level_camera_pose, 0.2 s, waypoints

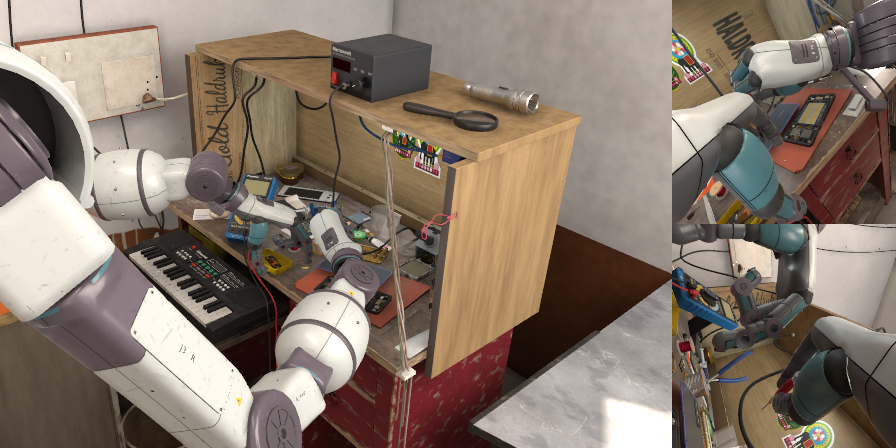R 34 703 1310, 31 28 91, -59 -69 42, 0, tips 21 42 153, 24 69 155, 9 56 79. L -92 766 1249, 18 98 -8, -95 15 -27, 53, tips 22 -8 153, 22 -109 155, 8 -54 93. Base. Camera 1592, 1 47 88, 100 -3 0
R508676577531528591441431542000t500500500i500500500m500500500 L477692562518598492405515473053t500500500i500500500m500500500 B500500500

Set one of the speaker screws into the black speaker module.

Rt501509498i501491497 L477692562518598492405515473038t501490488i501511490
